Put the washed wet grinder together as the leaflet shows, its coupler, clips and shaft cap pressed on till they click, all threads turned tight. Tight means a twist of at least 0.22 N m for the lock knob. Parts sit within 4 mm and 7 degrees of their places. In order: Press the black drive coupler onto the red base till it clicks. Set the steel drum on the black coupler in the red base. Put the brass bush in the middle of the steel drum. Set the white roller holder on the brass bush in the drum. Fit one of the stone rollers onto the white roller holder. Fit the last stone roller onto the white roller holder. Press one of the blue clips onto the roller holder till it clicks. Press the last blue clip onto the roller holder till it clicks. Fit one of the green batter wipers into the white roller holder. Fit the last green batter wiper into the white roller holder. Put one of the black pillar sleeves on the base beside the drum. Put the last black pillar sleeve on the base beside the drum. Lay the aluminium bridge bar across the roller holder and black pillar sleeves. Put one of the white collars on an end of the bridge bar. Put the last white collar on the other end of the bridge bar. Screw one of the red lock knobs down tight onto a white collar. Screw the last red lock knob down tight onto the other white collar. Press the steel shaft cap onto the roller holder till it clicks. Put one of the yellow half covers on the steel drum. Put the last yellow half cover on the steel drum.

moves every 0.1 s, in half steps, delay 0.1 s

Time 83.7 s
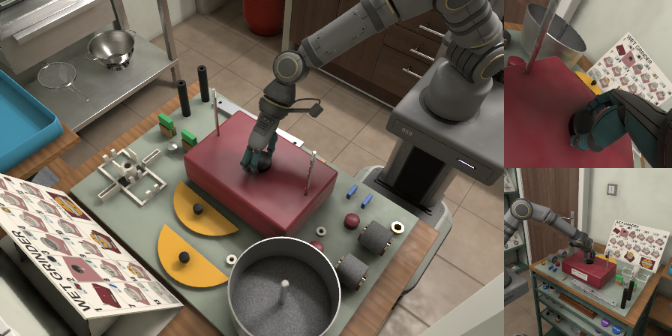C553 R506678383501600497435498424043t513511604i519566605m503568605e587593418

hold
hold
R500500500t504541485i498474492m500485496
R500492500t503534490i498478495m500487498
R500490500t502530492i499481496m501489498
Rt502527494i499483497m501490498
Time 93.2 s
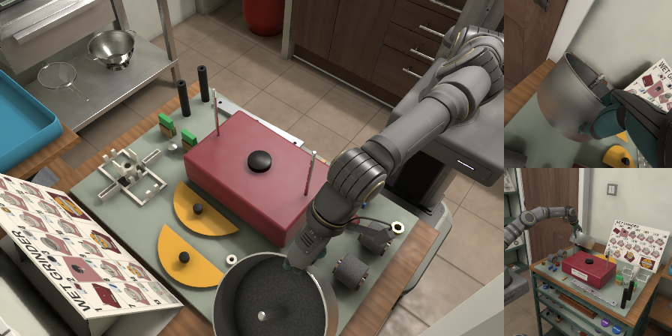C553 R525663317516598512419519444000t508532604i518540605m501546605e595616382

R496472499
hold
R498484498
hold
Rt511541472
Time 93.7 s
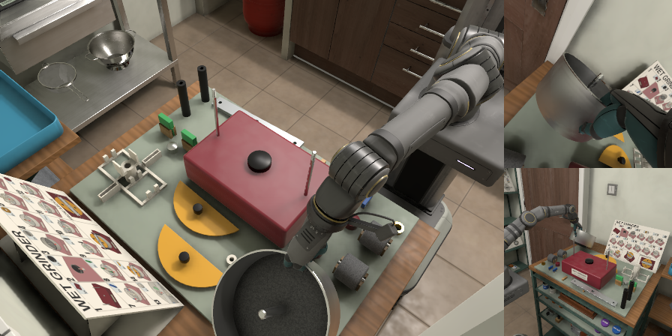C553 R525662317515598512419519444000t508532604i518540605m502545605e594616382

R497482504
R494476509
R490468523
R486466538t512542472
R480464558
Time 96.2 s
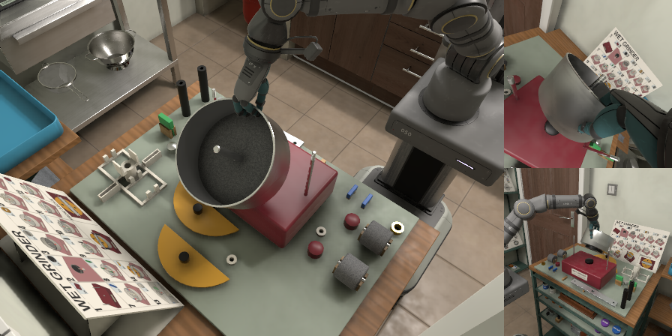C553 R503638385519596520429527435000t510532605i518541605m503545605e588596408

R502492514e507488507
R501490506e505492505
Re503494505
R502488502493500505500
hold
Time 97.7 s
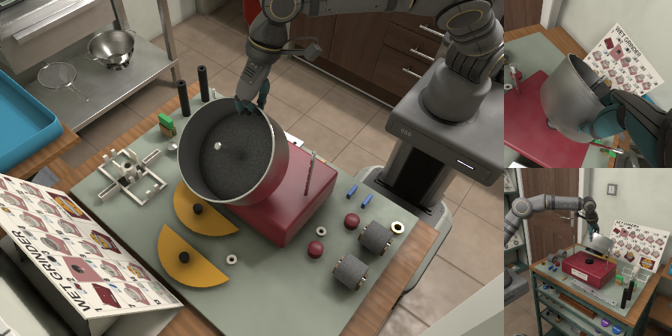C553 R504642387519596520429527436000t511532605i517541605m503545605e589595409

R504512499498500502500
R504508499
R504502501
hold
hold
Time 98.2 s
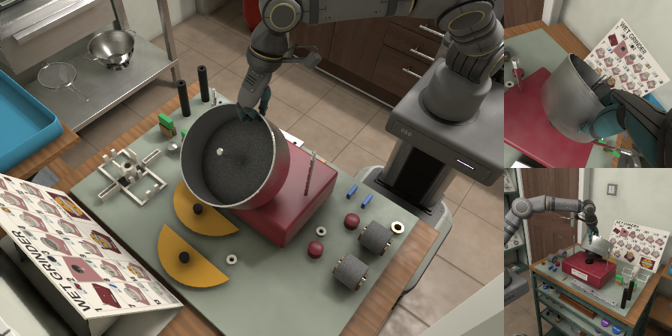C553 R505645387520596521429529436000t511532605i517541605m503545605e590595408

hold
R503498505493500505500
R509502510488502510500
R516506515484502514500
R519510517481502517500
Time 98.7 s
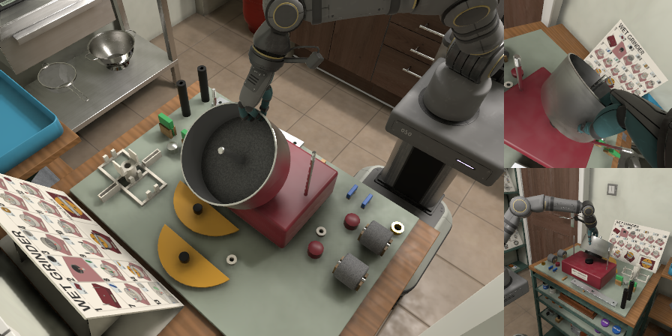C553 R506647388517597517428524435000t511532605i517541605m503545605e593592409

R521514518479502517500t513542470
R523514520479504517500
R523516520481504515500
R525514522484502514500
R524510524486500512500
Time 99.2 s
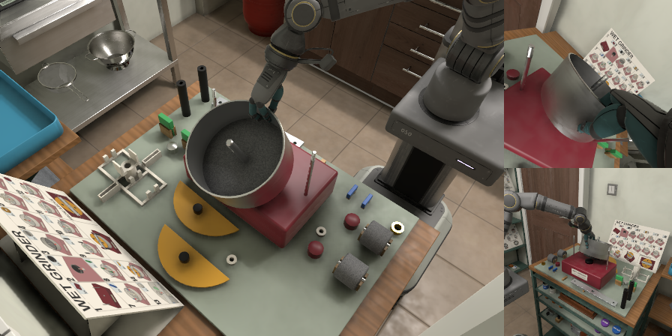C553 R510651392507600506425509435000t511533604i517541605m503545605e601585415

R524506526488500512500
R526504529488500510500
R526504529488500510500
R526504529489500508500
R526504527488500510500
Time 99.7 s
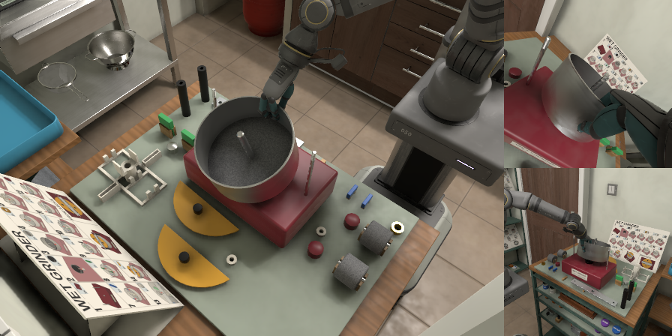C553 R515654397501600499425500434000t512533604i517542605m503545605e606582421

R523508522486500512500
R521514520484500514500
R517518517481500517500
R517520517479500517500
R516520517479500517500
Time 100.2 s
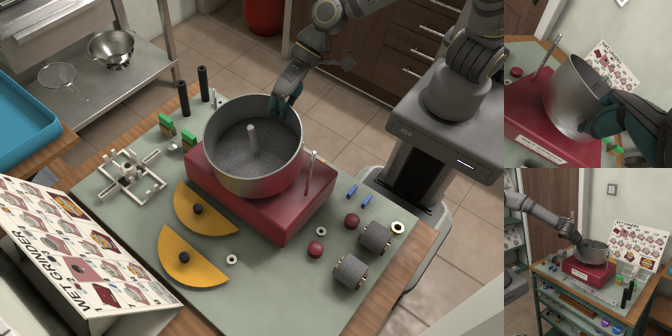C553 R519659400492599490425487435000t512533604i517542605m503545605e610580426

R514520514481502515500
R510518512486502512500
R507516509
R505516507495500505500t513541471m502485490
R503514505
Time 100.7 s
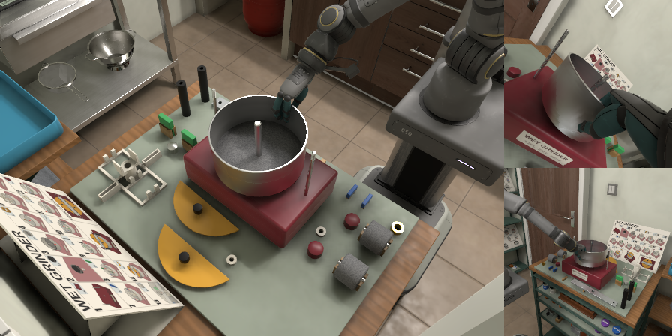C553 R520663402485597483426478437000t512533604i517541605m503545605e610580427

R504510503
hold
hold
hold
R498504498505500497500t509533481i499479488m501489493
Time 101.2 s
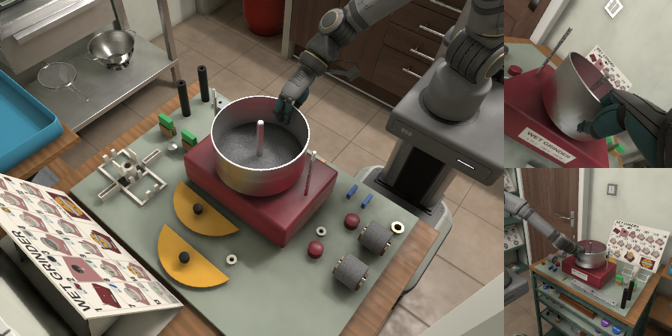C553 R521665403484597482426476437000t512533604i517541605m503545605e609580427

Rt503512496i500493497m500496498
Rt500499500i500501500m500501500
Rt500499500i500501500m500501500
R500504500t501499500i500502500m500502500
Rt501499500i500502500m500502500
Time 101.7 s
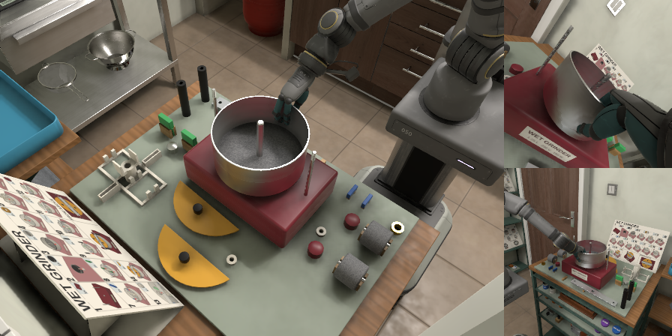C553 R521665403485598484426479436003t512530605i517543605m503547605e609580427

Rt501496500i500507500m500506500
Rt501490499i500513499m500511500
Rt501487499i500516500m500514500
Rt500491500i500512500m500509500
Rt500495500
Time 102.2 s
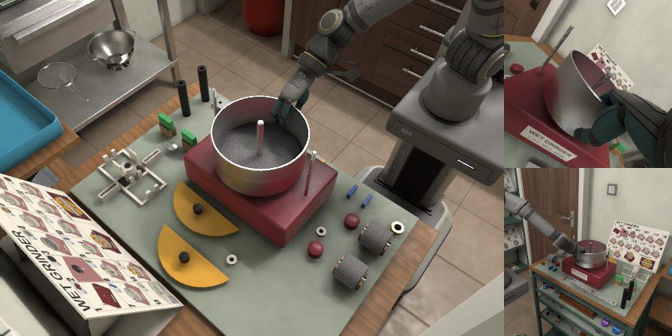C553 R521666403486598484426479436028t513519604i518559605m503560605e609580427

hold
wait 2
R498498500
R498490500
R498480498
R496466497
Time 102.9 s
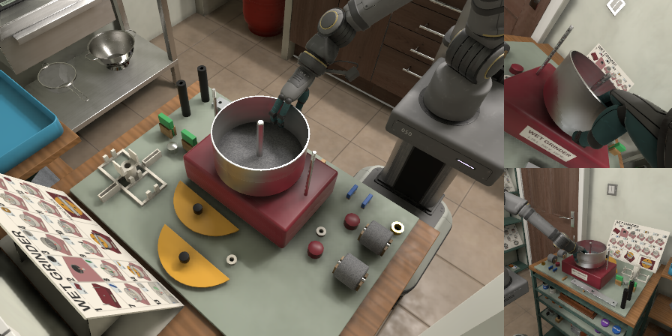C553 R521665403486598484426479436031t513517604i518561605m503561605e609580427

R497454495
R495442495
R497432495
R496426497
R500426498t500497500i500503500m500503500
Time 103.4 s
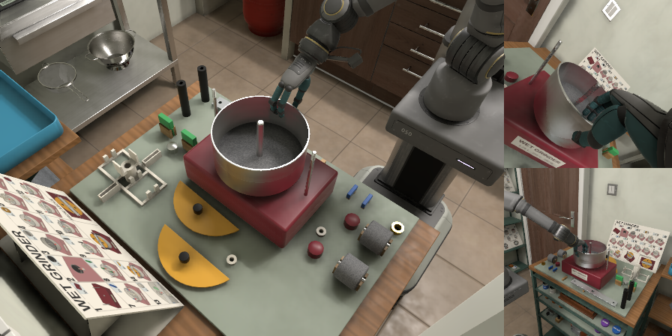C553 R520653402485598484426479436031t513517604i518561605m503561605e615578430

R516444488500498498500t500496500i500504500m500505500
R537466474500494498500i500504500m500504500
R565490452502486498500
R586506435502478498500
R600518421505468497500
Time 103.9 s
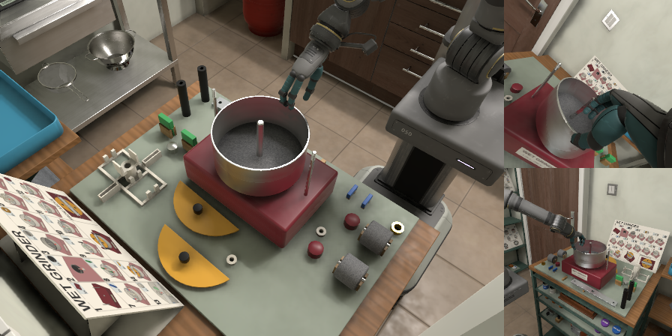C553 R527646397487598484429479433039t513514604i518565605m503565605e621577434

R603528413505460497500
R598542407507450495500
R588554405509442495500
R580568410509434495500
R574576417511430496500
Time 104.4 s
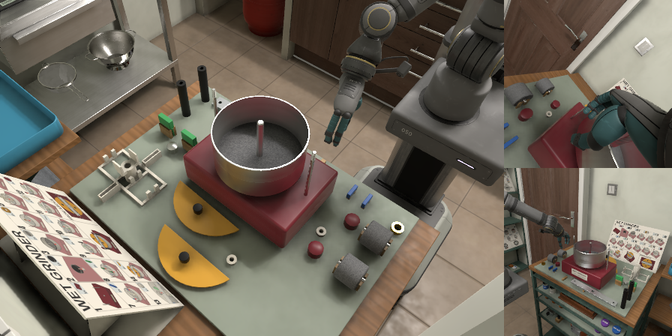C553 R546653379494599486453484413039t513514604i518565605m503565605e625577436

R577580427511428496500
R582582434511428498500
R589584439508430499500
R595586440508434499500
R598590443508442501500
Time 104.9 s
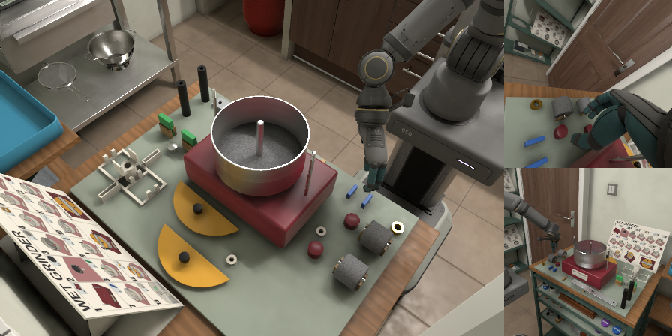C553 R563670365501600492500492400039t513514604i518565605m503565605e616579425

R596594447506452501500
R586596455504462501500
R571594465504472501500
R548580477502482500500
R529562486502488500500
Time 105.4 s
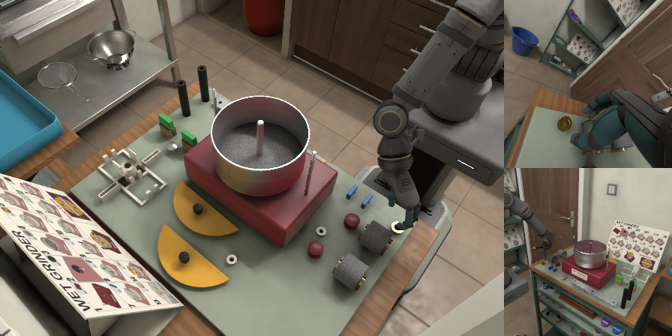C553 R581689355502600497530497405039t513514604i518565605m503565605e610583413

R513538494
hold
hold
hold
hold
R500514500498500500500
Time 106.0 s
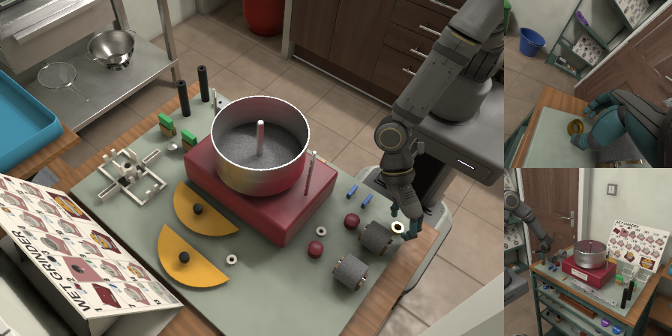C553 R583695354502600498533497406039t513514604i518565605m503565605e606586407

R500526500498500502500
R500532500
R500526500
R500516502
R500508502
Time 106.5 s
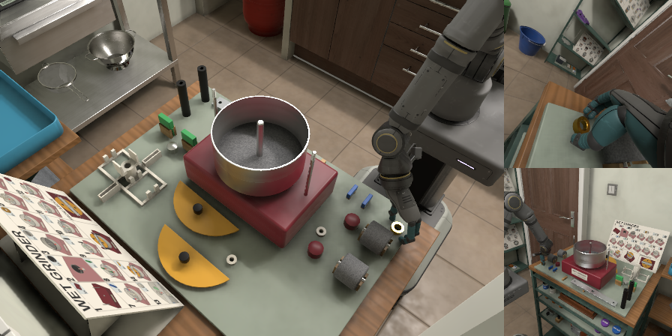C553 R583700354501600497533497406039t513514604i518565605m503565605e604588405

hold
Rt500503500i500497500m500497500
Rt500505500i500495500m500495500
hold
Ri500495500m500495500
Rt500505500i500495500m500495500
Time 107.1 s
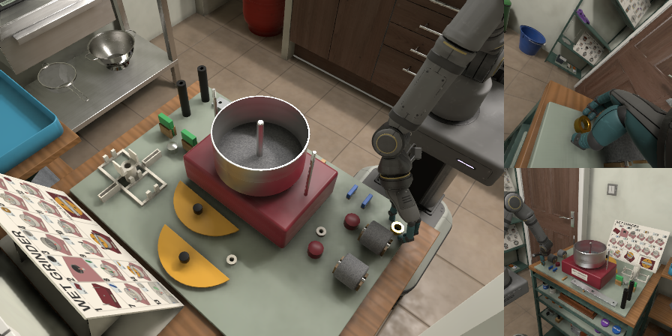C553 R583700354501600497533497406033t512515604i518561605m503561605e604588405

Ri500495500m500495500
Rt501500500i500495500m500495500
Ri500495500m500495500
Ri500495500m500495500
Ri500495500m500495500
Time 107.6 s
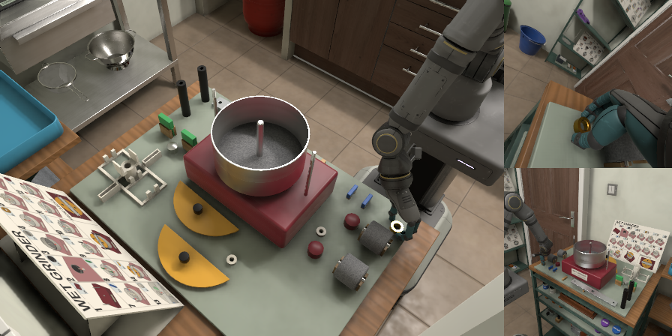C553 R583700354501600497533497406027t512515604i518554605m503554605e604588405

Rt500501500i500495500m500495500
Ri500498500m500497500
Rt501506500i500498499m500499499
Rt501511499i500496498m500499499
Rt501513498i500494497m500498498
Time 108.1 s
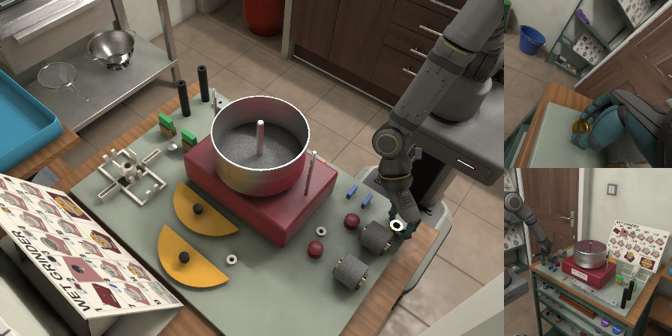C553 R584700354501600497533497406024t512514604i518551605m503550606e604588405

R498498500
R498492498t501514498i499493498m500496499
R498480498
R500468500
R500462500t501512498i500491498m501495498
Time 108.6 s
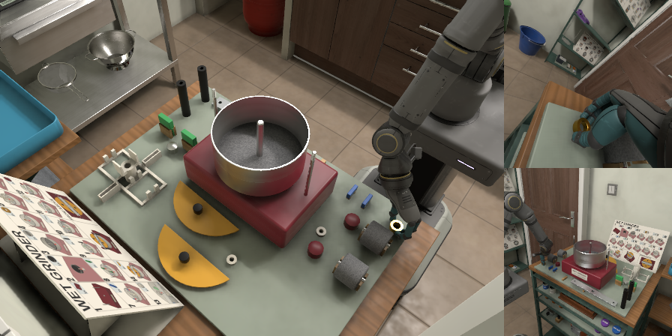C553 R583699354501600497533497406021t513517605i517551605m503551606e604588406

R500464500
hold
R500486500
hold
hold
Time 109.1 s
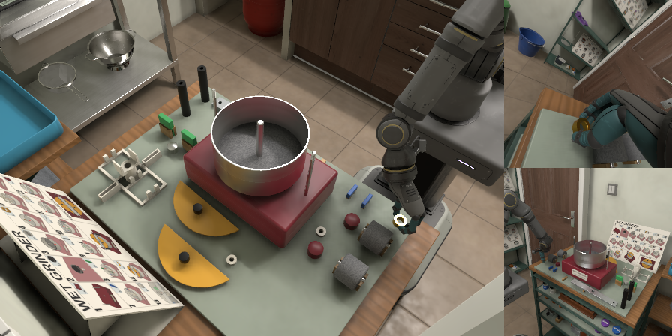C553 R584693354501600497533496406021t513517605i518550606m504551606e607585409

hold
R491486503
R483470507
R466448513500504500500
R448430520500508500500
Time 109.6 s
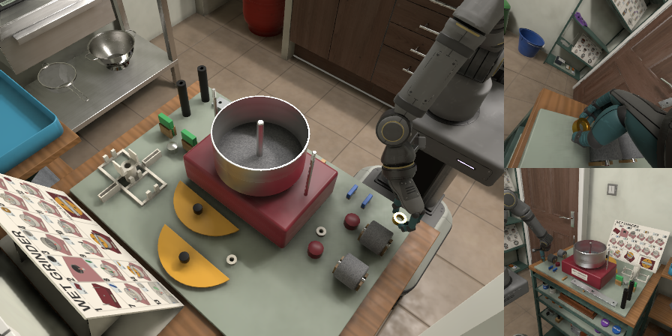C553 R582691355501600497533496406021t513517605i518550606m504551606e608584410

R431416527500516500500
R420406534502522500500
R411402538502530500500
R408402544504538501500
R405406547504546501500
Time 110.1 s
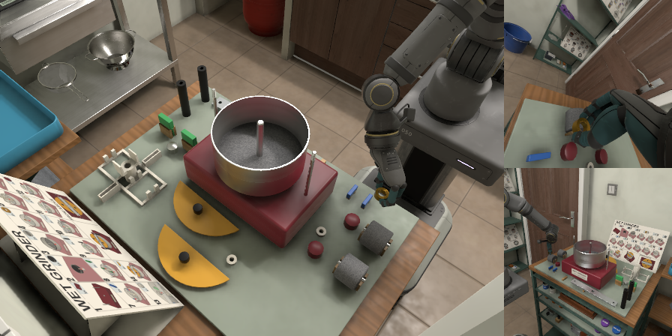C553 R568673361500600497520497402021t513517605i518550606m504551606e612580419

R405408549504554501500
R405412551502560498500
R402414555502564498500
R398420556504566499500
R394426556504564501500
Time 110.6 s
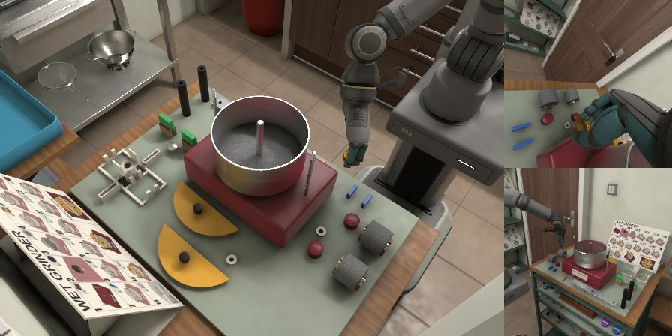C553 R549655371500600499481499402021t513517605i518550606m504551606e616578426

R386434550504558501500
R379442545502554500500
R373452534502546500500
R370462525502538500500
R374476514502528500500
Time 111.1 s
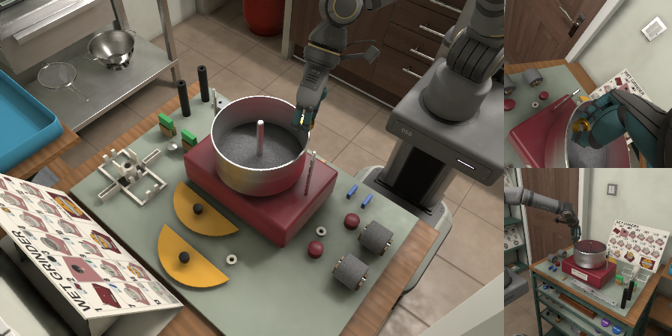C553 R522642381501600501444501417021t513517605i518550606m504551606e609581422

R385488508502520500500
R411500502500514500500
R437510500
R466510498
hold
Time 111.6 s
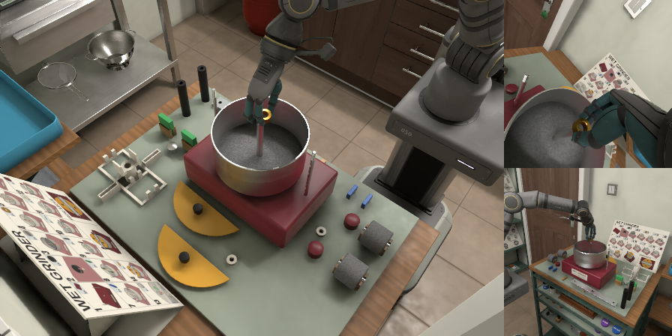C553 R506641383502600502436502423021t513517605i518550606m504551606e597587416

hold
R498500500
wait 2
R500502500
R500506500
R500514500
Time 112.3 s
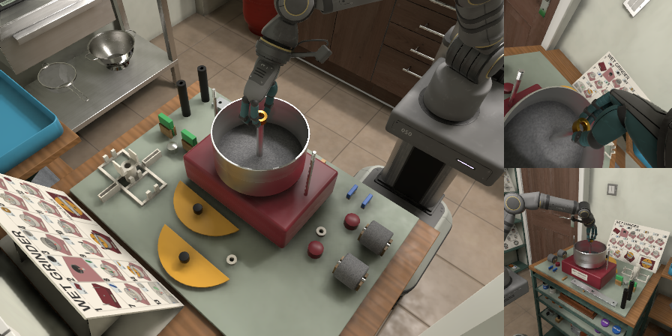C553 R505642382501600501436502424021t513517605i518550606m504551606e596588415

R500520500
R500524502e499502492
R500526502
R498524500495500495500
R498522502488500486500
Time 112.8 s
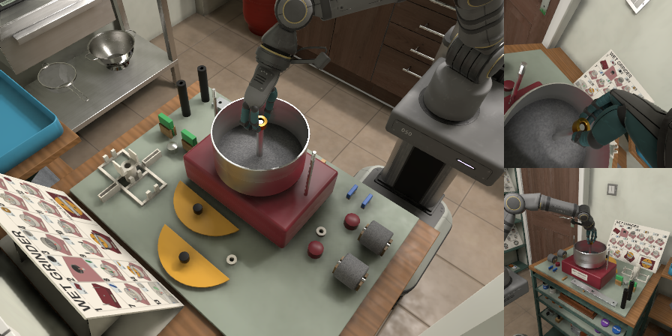C553 R505646382501600501436502424021t513517605i518550606m504550606e595588414

R495524503478502474500
R493530505471502465500
R493532505468500460500
R493534505468500462500
R495540503476500472500
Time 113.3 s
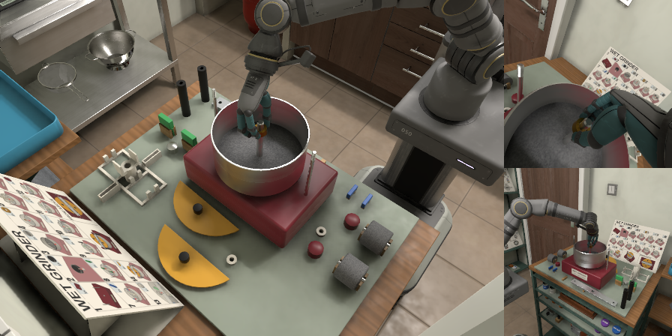C553 R504652383523596483436502424021t513516605i518550606m504550605e585595416

R496550501484500483500
R498560500
R500568500t502513497i499492496m500497499
R500562500
R500552500
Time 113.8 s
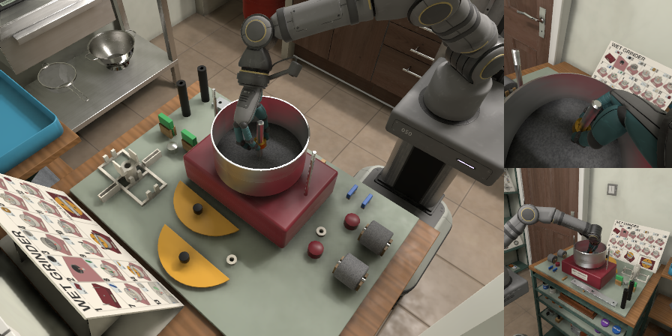C553 R504662383530592477436502423021t513516605i518550605m504550605e580599417

R500538500
R500528500
R500518500
Rt499513498i499492498
hold
